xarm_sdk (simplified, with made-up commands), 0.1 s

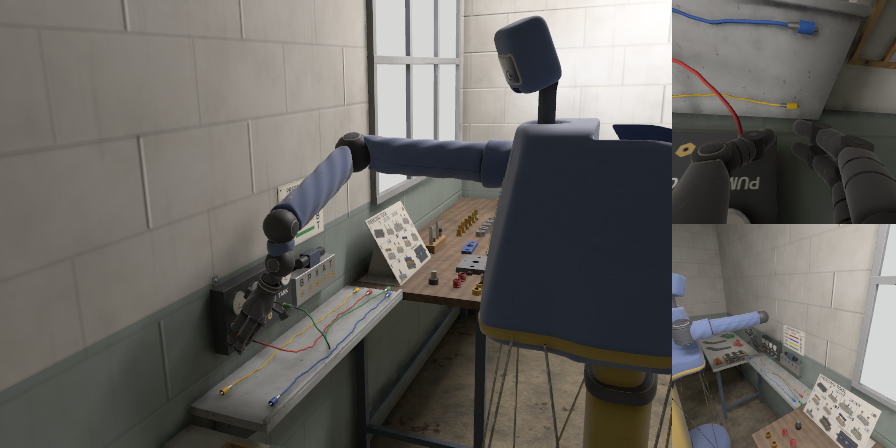R 796 187 146, 46 9 -88, -5 100 8, 21, tips 0 -23 177, 15 21 178, -15 21 178. Base. Camera -98 1441 841, 42 -88 -24, -91 -42 -4
arm.set_servo_cartesian([796.2, 186.8, 146.4, 175.0, 27.3, -179.6])
arm.set_gripper_position(119)
arm.move_thumb(0.0, -22.6, 176.8)
arm.move_index(15.2, 21.2, 177.8)
arm.move_middle(-15.2, 21.3, 177.9)
base.move(0.0, 0.0, 0.0)

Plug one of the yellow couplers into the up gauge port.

arm.set_servo_cartesian([804.2, 227.6, 107.6, 169.0, 33.3, -185.2])
arm.set_gripper_position(118)
arm.move_thumb(0.0, -22.9, 176.5)
arm.move_index(15.2, 21.4, 178.2)
arm.move_middle(-15.2, 21.0, 178.0)
base.move(0.1, 0.0, 0.0)
